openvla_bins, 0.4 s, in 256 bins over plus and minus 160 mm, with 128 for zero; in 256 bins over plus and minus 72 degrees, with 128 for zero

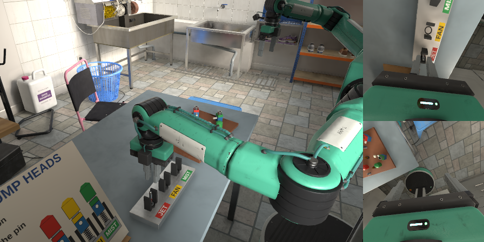R 409 -337 1253, -3 86 50, 66 -36 66, 110. L -84 160 751, -4 86 51, 90 25 -35, 17. Camera 642, 3 -86 -50

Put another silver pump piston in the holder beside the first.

128 128 128 128 128 128 255 147 90 189 128 128 128 49
